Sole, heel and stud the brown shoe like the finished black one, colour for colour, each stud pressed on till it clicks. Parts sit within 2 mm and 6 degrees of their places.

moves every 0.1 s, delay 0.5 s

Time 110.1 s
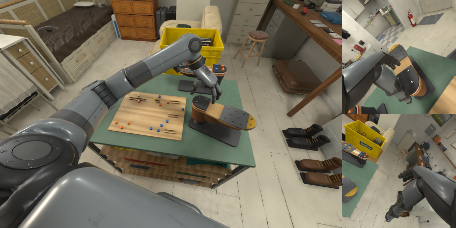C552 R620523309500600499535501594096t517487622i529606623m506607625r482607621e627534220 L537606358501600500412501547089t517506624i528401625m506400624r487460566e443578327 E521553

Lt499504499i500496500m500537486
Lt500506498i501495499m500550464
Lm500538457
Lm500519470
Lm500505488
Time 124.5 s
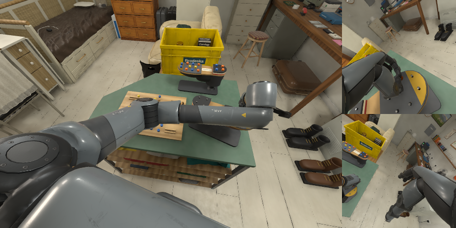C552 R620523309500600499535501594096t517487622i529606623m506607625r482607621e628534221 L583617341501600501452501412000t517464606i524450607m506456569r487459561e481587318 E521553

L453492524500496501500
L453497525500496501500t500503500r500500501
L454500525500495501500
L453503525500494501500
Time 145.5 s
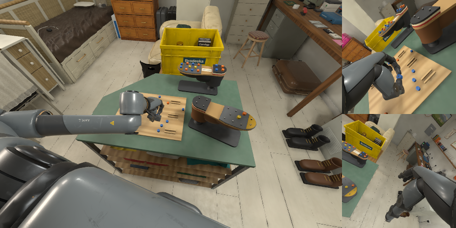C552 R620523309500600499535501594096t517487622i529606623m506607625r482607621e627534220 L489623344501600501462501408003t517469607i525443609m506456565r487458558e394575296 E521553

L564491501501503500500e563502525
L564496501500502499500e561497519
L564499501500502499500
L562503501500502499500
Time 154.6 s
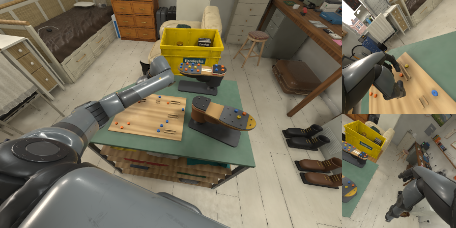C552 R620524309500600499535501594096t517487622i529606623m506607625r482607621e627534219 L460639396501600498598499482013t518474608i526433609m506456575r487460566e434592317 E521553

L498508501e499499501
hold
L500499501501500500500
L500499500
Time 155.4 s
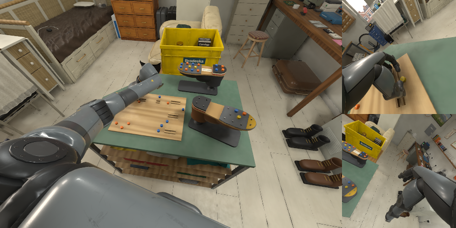C552 R620523309500600499535501594096t517487622i529606623m506607625r482607621e627534220 L446653403501600499600499496013t518474608i526433609m506456575r487460566e437591319 E521553

L504504501501500501500
L502505500
L500505500
L499506500
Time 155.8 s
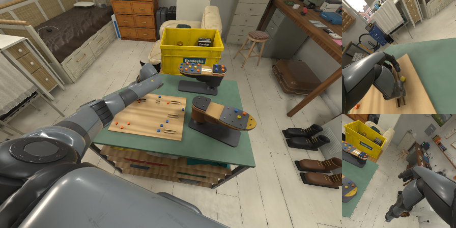C552 R620523309500600499535501594096t517487622i529606623m506607625r482607621e627534220 L447653403500600499600500496013t518474608i526433609m506456575r487460566e438591319 E521553

L500506500
L500505500
L500500500
hold
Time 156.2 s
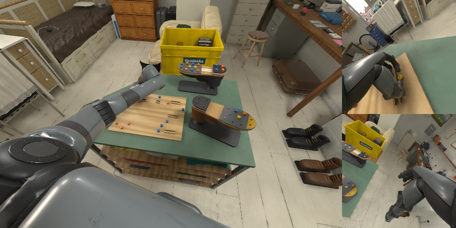C552 R620523309500600499535501594096t517487622i529606623m506607625r482607621e627534220 L448655403500600500600501496013t518474608i526433609m506456575r487460566e439592319 E521553

hold
hold
hold
hold
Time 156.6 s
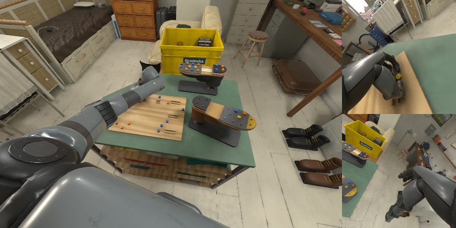C552 R620523309500600499535501594096t517487622i529606623m506607625r482607621e627534220 L448657403500600500600500496013t517474607i526433609m506456575r487460566e440592319 E521553

Lt500499499
L500500499t500495500i500505500
hold
Li500505500
Li500505500
Lt500499500i500505500
Lt500499500i500505500
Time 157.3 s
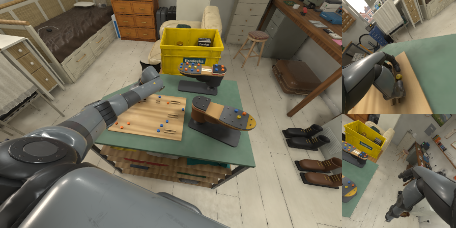C552 R620523309500600499535501594096t517487622i529606623m506607625r482607621e627534220 L448657403500600500600500496013t518474608i526433609m506456575r487460566e440592319 E521553

Lt500502500i500501500
L500501500t500499499i500502499m500500499r500500499
Lt500498498i500502498m500500497r500500497
L500501500t501495498i500504498
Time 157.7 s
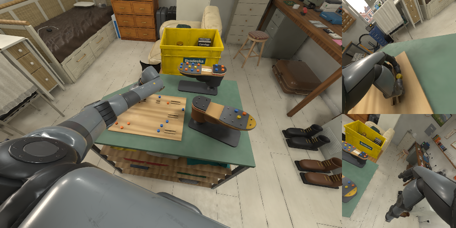C552 R620523309500600499535501594096t517487622i529606623m506607625r482607621e627534220 L448657403500600500600500496005t518469608i525440609m506456575r487460566e440592319 E521553

Lm500500497r500500497
L500501500m500500497r500500497
Lm500500497r500500497
Lm500500497r500500497
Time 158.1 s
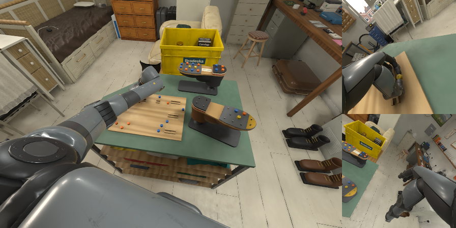C552 R620523309500600499535501594096t517487622i529606623m506607625r482607621e627534220 L448657403500600500600500496004t517470607i525442609m506456574r487460566e440592319 E521553

Lm500500497r500499498
L500502500
Lm500500497r500499499
L500501500
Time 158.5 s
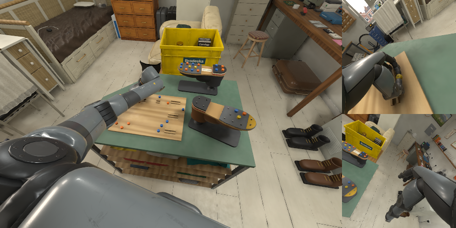C552 R620523309500600499535501594096t517487622i529606623m506607625r482607621e627534220 L447657403500600500600500496003t517469607i525443608m506456570r487460562e440592319 E521553

Lt500497500m500499498r500499499
hold
hold
L501489499
L505478497500501500500
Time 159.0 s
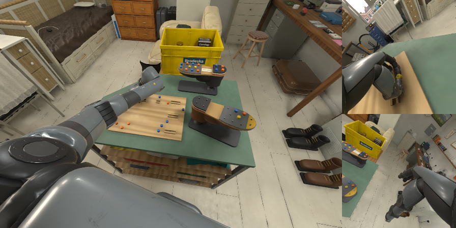C552 R620523309500600499535501594096t517487622i529606623m506607625r482607621e627534220 L447657403499600500600501496003t517469607i525443608m506456566r487459559e440592319 E521553

L516469491500506500500
L529464484500511500500
L540463479500515500500
L547466476499519500500e492499498
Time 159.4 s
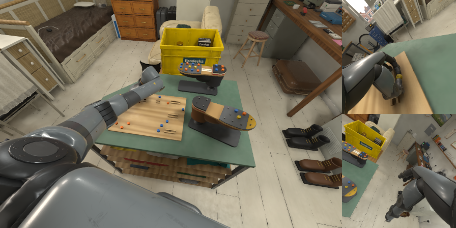C552 R620523309500600499535501594096t517487622i529606623m506607625r482607621e627534220 L448657403500600500600500496003t517469607i525443609m506455565r487458558e439592319 E521553

L549468474499522500500
L550469474499523500500
L552472473499524500500e499489507
L553473472499525500500e499482512
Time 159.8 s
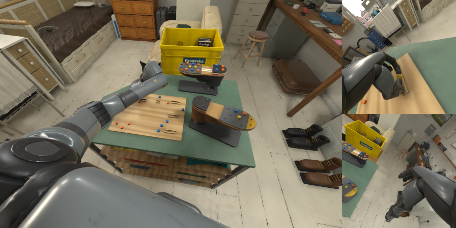C552 R620523309500600499535501594096t517487622i529606623m506607625r482607621e627534220 L457642398500600501599500484003t517469608i525443609m506455565r487458558e434593316 E521553

L552475472499526500500e504486511
L554476472499527500500e511491509
L554477472499526499500e516494508
L554479472499527499500e519494508
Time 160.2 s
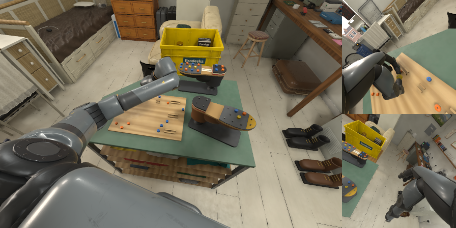C552 R620523309500600499535501594096t517487622i529606623m506607625r482607621e627534220 L479628387500600501588500453003t517469608i525443609m506455565r487458558e432591317 E521553

L554481471500527500500e522494508
L554482471500526500500e526493508
L555484471499525499500e528492508
L555486471499524499500
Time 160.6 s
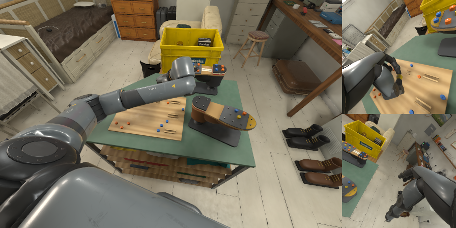C552 R620523309500600499535501594096t517487622i529606623m506607625r482607621e627534220 L502617374499600500563501422003t517469608i525443609m506455565r487458558e436586322 E521553

L556489471500523500500
L556493471500522500500
L552500472500519499500e532494500
L547507475500516499500t502496499e529495498
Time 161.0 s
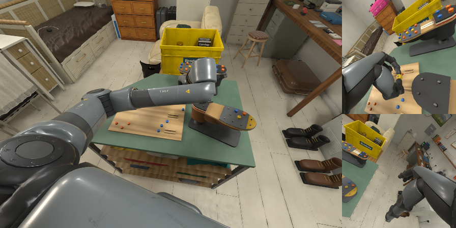C552 R620523309500600499535501594096t517487622i529606623m506607625r482607621e627534220 L526609362499600500527500404003t517469608i525443609m506455565r487458558e447583326 E521553

L536516481500512499500
L525522487500507499500
L513522493
L505518497
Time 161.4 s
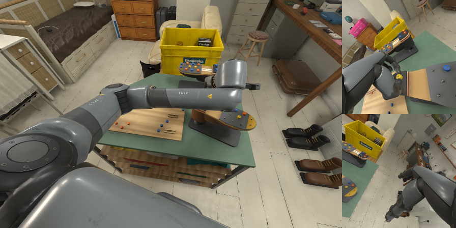C552 R620523309500600499535501594096t517487622i529606623m506607625r482607621e627534220 L554605347499600500489500401003t517469608i525443609m506455565r487458558e463580327 E521553

L501511499
L500503500
hold
hold
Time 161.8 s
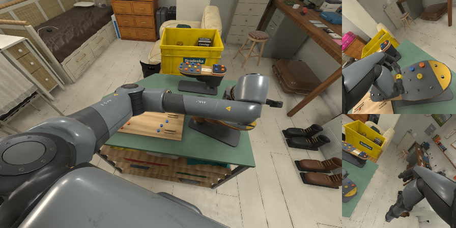C552 R620523309500600499535501594096t517487622i529606623m506607625r482607621e627534220 L566612341499600500477500403003t518469608i525443609m506455565r487458558e471581324 E521553

L499503501
L499506501
L499506501
L500504501
L500504500
